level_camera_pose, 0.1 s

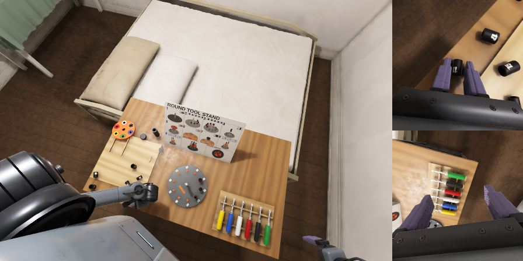R 401 692 -191, 0 100 0, 12 0 -99, 94. L -340 988 -23, -62 76 -16, -25 0 97, 26. Base. Camera 1010, 0 93 36, 100 0 0
R600673202500600500512500401094 L415747244438576484475500597026 B500500500

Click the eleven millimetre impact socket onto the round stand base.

L415748244438576483475501597000
